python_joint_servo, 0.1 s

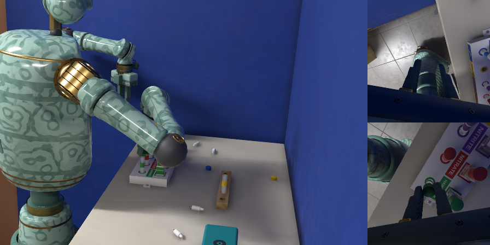R joints 52 47 -62 135 106 -108 15, 310 -123 108, -4 29 -96, 99 13 0, 21. L joints 97 60 -94 121 124 -107 -65, 399 262 176, 0 1 -100, 35 -94 -1, 28. Torso joints 373. Base. Camera -371 -1536 731, 48 82 -31, 87 -49 5
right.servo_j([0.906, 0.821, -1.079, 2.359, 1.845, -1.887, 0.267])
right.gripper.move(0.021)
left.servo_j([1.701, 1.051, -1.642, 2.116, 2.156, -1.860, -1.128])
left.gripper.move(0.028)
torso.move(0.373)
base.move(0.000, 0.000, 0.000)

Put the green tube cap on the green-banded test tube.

right.servo_j([0.895, 0.821, -1.081, 2.359, 1.830, -1.882, 0.264])
right.gripper.move(0.000)
